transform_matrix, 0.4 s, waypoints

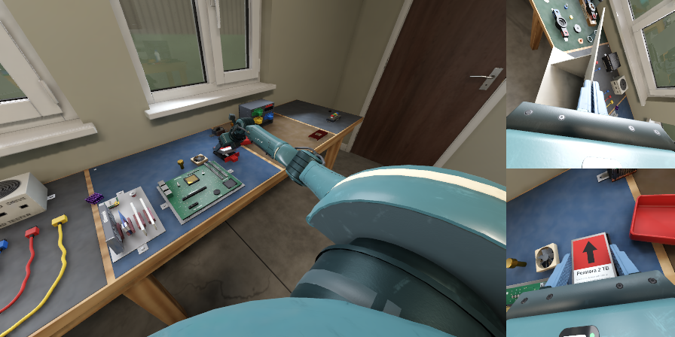R 714 -422 42, 69 10 -72, 1 -99 -13, 69. L 245 545 437, 71 27 -65, 66 -56 50, 2. Base. Head -42 38. Camera 94 -57 463, 59 -52 -62, -67 -75 0
right matrix: 0.725 0.011 0.688 0.714 -0.084 -0.991 0.104 -0.422 0.683 -0.133 -0.718 0.042; gripper: 0.069
left matrix: 0.230 0.663 0.713 0.245 0.783 -0.561 0.269 0.545 0.579 0.496 -0.648 0.437; gripper: 0.002
base: 0.000 0.000 0.000
head: -0.729 0.665

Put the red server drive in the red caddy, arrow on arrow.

right matrix: 0.724 0.011 0.690 0.713 -0.085 -0.991 0.104 -0.421 0.685 -0.134 -0.717 0.040; gripper: 0.060
left matrix: 0.231 0.654 0.721 0.244 0.785 -0.563 0.259 0.545 0.575 0.506 -0.643 0.439; gripper: 0.000
